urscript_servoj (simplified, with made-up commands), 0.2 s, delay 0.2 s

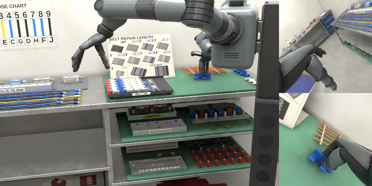R joints 29 119 -78 123 -139 50 -53, 285 -541 43, 1 -1 -100, 27 -96 1, 1, tips 17 36 123, 24 54 125, 6 52 124, -13 49 121. L joints 63 107 -59 105 -97 61 -135, 542 403 302, 0 0 -100, -92 -39 0, 96, tips 17 13 122, 29 -106 123, 6 -107 125, -18 -107 121. Torso joints 715. Base. Camera -86 1515 598, 35 -89 -31, -93 -35 -3
right: servoj([0.5055, 2.0731, -1.3528, 2.1427, -2.4296, 0.8685, -0.9292])
right: rq_move(253)
right: set_thumb([0.017, 0.036, 0.123])
right: set_index([0.024, 0.054, 0.125])
right: set_middle([0.006, 0.052, 0.124])
right: set_ring([-0.013, 0.049, 0.121])
left: servoj([1.1071, 1.8735, -1.0359, 1.8327, -1.7008, 1.0671, -2.3570])
left: rq_move(0)
left: set_thumb([0.017, 0.013, 0.122])
left: set_index([0.029, -0.106, 0.123])
left: set_middle([0.006, -0.107, 0.125])
left: set_ring([-0.018, -0.107, 0.121])
set_torso([0.715])
set_base([0.000, 0.000, 0.0000])

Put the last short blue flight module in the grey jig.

right: servoj([0.5548, 2.1943, -1.2613, 2.1968, -2.2193, 0.9263, -1.0548])
right: rq_move(255)
right: set_thumb([0.019, 0.053, 0.117])
right: set_index([0.023, 0.044, 0.120])
right: set_middle([0.006, 0.047, 0.122])
right: set_ring([-0.013, 0.047, 0.119])
left: servoj([1.1081, 1.8690, -1.0353, 1.8301, -1.7031, 1.0701, -2.3564])
set_base([0.000, 0.000, -0.0004])
